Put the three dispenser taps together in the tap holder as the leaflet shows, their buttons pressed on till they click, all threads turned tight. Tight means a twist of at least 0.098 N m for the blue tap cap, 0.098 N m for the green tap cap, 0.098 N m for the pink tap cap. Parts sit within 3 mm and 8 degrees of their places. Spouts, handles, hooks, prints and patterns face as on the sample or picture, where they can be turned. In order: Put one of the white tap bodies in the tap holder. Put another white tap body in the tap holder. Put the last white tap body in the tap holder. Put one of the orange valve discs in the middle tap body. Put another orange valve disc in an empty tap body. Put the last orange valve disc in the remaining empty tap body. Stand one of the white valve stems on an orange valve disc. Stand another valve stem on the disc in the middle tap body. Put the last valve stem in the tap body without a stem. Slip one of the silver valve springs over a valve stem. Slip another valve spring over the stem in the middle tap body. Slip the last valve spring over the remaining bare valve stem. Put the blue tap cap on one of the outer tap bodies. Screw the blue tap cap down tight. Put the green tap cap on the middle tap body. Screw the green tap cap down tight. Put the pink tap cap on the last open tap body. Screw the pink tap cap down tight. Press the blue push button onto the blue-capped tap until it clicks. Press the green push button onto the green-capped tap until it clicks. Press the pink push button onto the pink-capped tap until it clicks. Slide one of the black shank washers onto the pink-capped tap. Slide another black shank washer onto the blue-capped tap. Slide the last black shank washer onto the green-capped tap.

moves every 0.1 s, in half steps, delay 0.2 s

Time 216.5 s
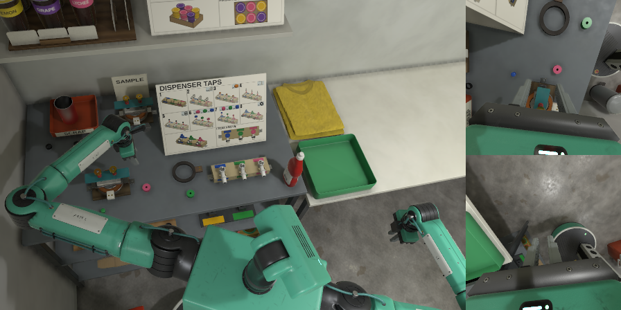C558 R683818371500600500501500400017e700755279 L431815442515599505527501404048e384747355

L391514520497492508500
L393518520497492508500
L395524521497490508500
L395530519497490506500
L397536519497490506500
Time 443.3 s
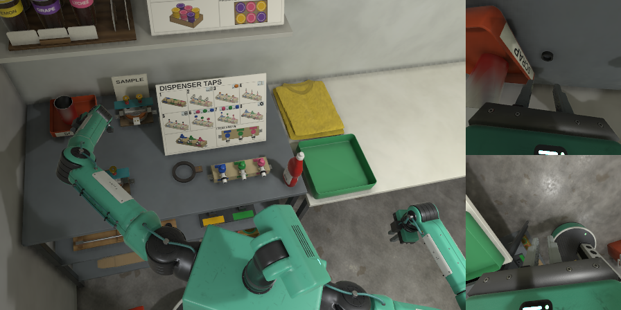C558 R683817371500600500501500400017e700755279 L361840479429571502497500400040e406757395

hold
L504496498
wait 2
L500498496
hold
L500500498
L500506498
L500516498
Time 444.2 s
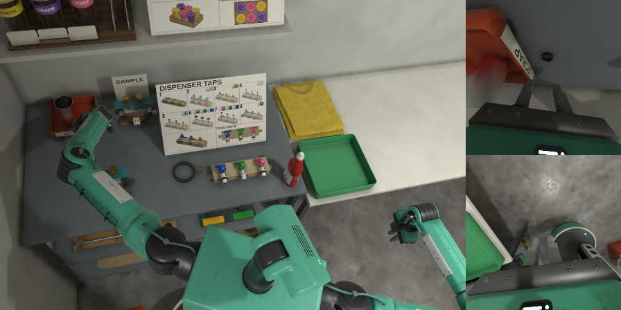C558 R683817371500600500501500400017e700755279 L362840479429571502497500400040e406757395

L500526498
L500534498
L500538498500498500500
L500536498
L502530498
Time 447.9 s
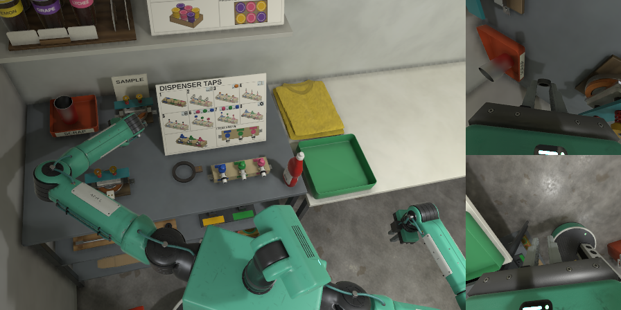C558 R683817371500600500501500400017e700755279 L409825466442579521532546417025e394752379

L608484468524482485500e510494519
L608488468524482483500
L608492470524482483500
L608494470524482483500
L608494470522480480500
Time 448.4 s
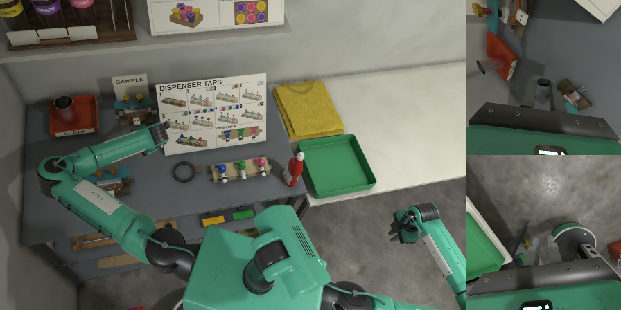C558 R683818371500600500501500400017e700755279 L438822458450581532551557436025e397751384

L608496470522480480500e535500550
L608498470522482480500e542500553
L606502469522482480500e546502555
L606504469522480480500
L608506470522480480500
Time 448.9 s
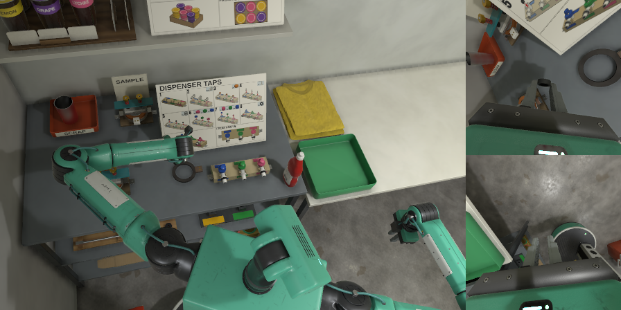C558 R683818371500600500501500400017e700756279 L466821451458581541570558459025e406752396

L608508470521482478500
L606510469521482478500
L606512471521482478500e578526559
L606514471521482476500e586528556
L606518473521482476500
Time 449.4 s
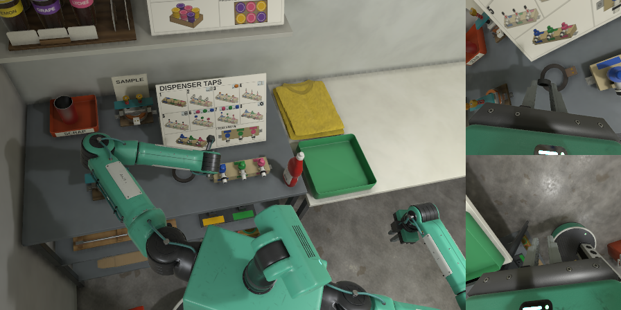C558 R683818371500600500501500400017e700756279 L495824444465579550586548482025e424758411

L606522473519482476500
L604524473519482476500e600530543
L602526473519482474500e612502542
L603530475519484474500e622486540
L601536477517484474500e622496529
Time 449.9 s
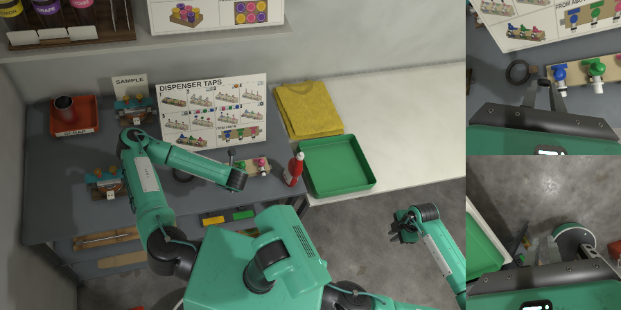C558 R683818371500600500501500400017e700755279 L523830437474576559595529504025e450765424

L595542480517484476500e618500521
L580546487515486477500e593518510
L565544491512488479500e570536500
L543540497508490483500
L526534501507494487500
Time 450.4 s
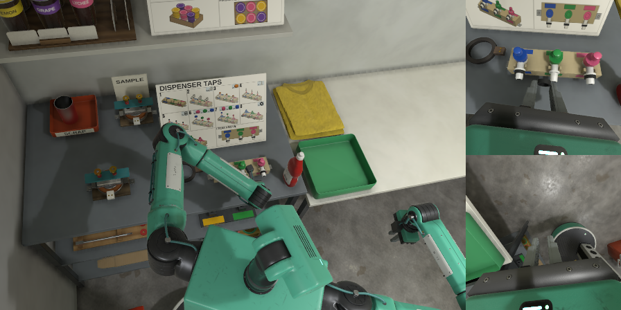C558 R683818371500600500501500400017e700755279 L547841433481572567598508520025e477768428

L512524503505496490500
L502516502
hold
hold
L498498500
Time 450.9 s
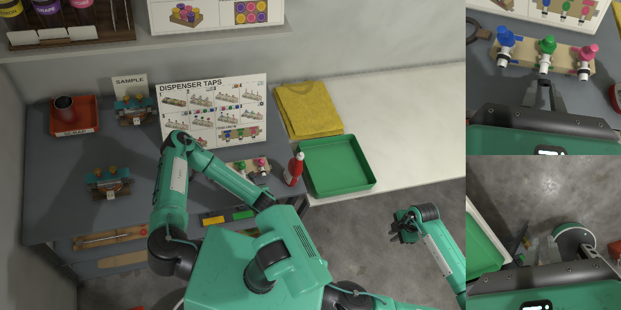C558 R683818371500600500501500400017e700755279 L551847434483571569597500524025e480773427

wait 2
L494500501506500501500e510490503
L493502505510502501500e516484504
L493502507512502503500e518484504
L493502507510502503500e518488502
L493502509e512490501
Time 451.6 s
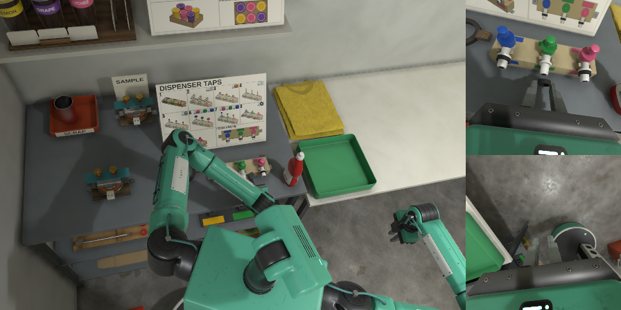C558 R683818371500600500501500400017e700755279 L550848435483568572597500523025e482771428

L493500511504500500500
L495498510
L495498508502500500500
L495498510
L495498510
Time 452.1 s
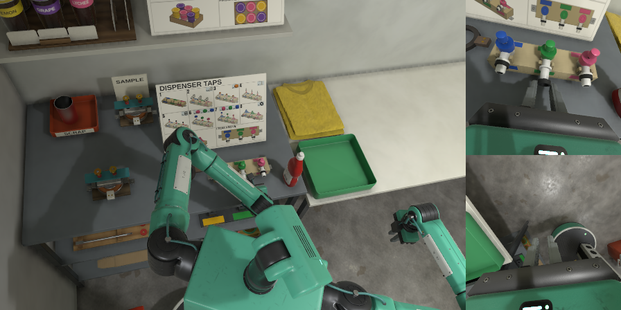C558 R683818371500600500501500400017e700756279 L549848437483564575597500522025e483769428

L495498510
L495498510498500500500
L495498511494500497500
L495498511492498497500
L497500512492498497500
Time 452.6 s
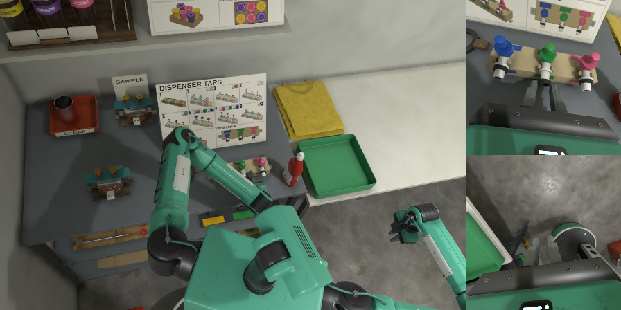C558 R683818371500600500501500400017e700756279 L549848440483564575597500522025e481768428

L497500512494498497500
L495500511494498499500
L494500513494500499500
L494498513
L494498513
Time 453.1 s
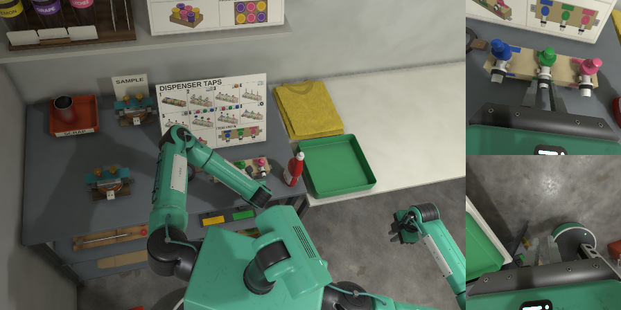C558 R683818371500600500501500400017e700756279 L548847442483569570597500524025e478767428

L495498511
L496498514
L494498517
L494500519
L494500521
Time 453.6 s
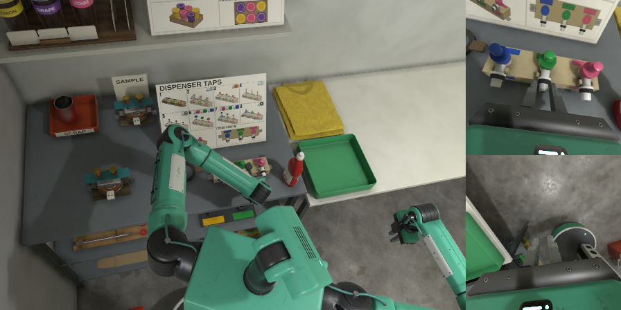C558 R683818370500600500501500400017e700756279 L548847444483571569597500523025e477766428

hold
hold
L495502511506498501500
L498502504
L498502502506500501500
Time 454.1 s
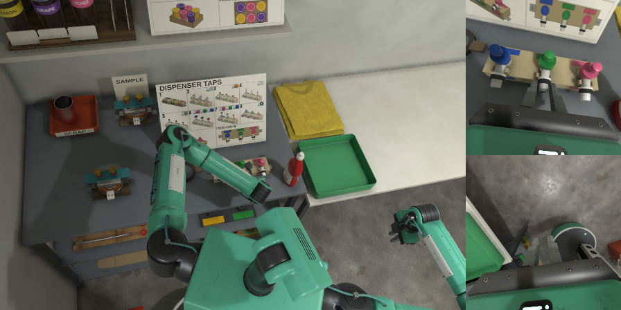C558 R683818370500600500501500400017e700756279 L548847444483571569597500523025e477766428

L498500500504500500510
L498500500502500500509e508496501
hold
hold
hold
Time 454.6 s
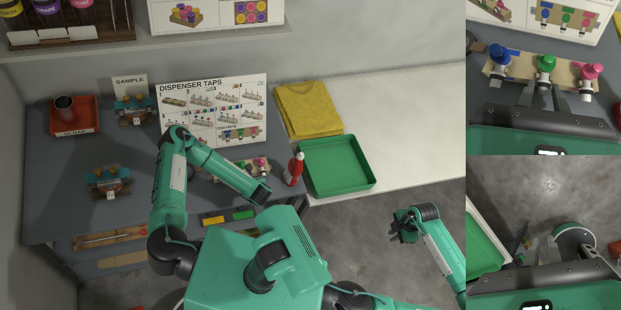C558 R683818371500600500501500400017e700756279 L548847444482568571597500524034e479766428

hold
hold
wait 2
L496498500
L494500499
hold
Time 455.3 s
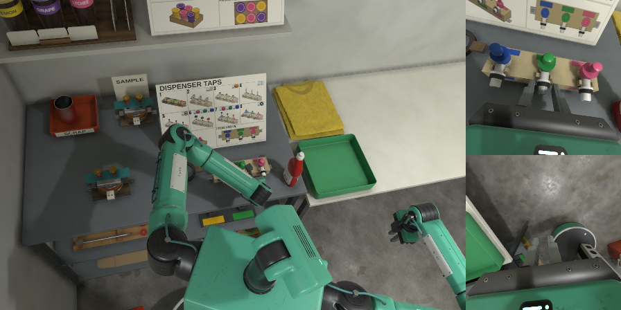C558 R683818371500600500501500400017e700755279 L548847444482568571597500524034e479766428

hold
hold
L499496488
L502490478
L505474472
L505452472500500500507
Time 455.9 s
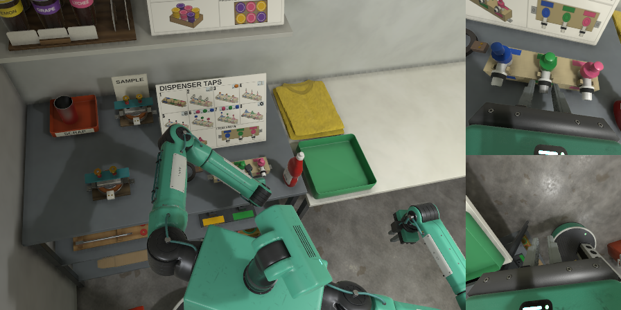C558 R683818371500600500501500400017e700755279 L548847442482568571597500524034e479766428

L503428476
L500412486e493448505
L498402500e487438505
L495404510e484440502
L492416515e480446500
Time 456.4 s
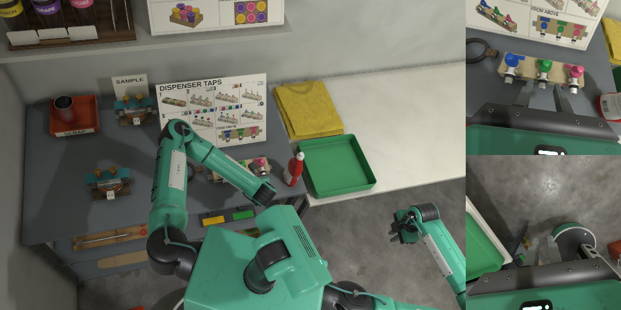C558 R683818371500600500501500400017e700755279 L549828438483568571597500524041e478756429

L492428519500500500500
L494446521
L494462519
L494476513
L495486510
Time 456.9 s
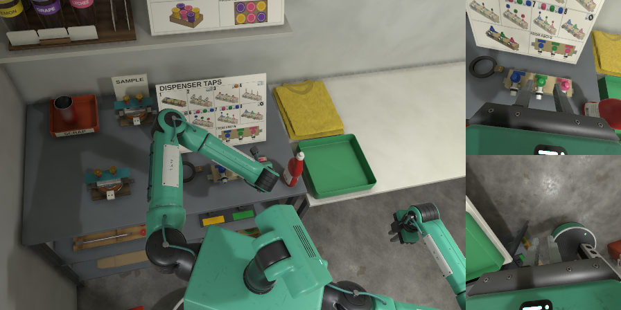C558 R683818371500600500501500400017e700755279 L548811442483569571597500524041e472746429

hold
hold
hold
hold
hold
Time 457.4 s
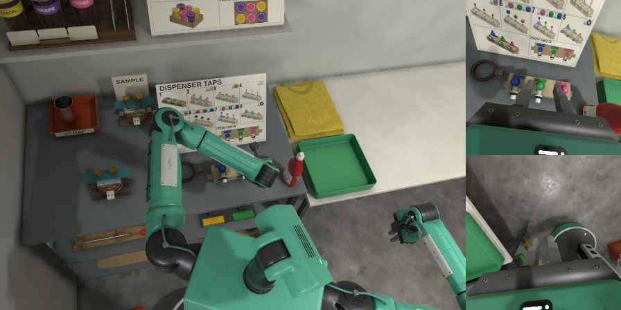C558 R683818371500600500501500400017e700755279 L548810444482568571597500524041e471745429

hold
hold
hold
hold
hold
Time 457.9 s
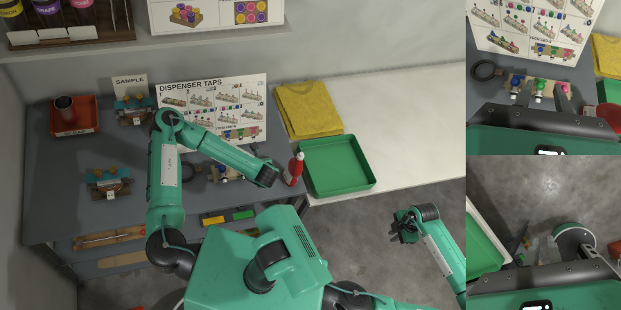C558 R683818371500600500501500400017e700755279 L548810444482568571597500524041e471745429

done
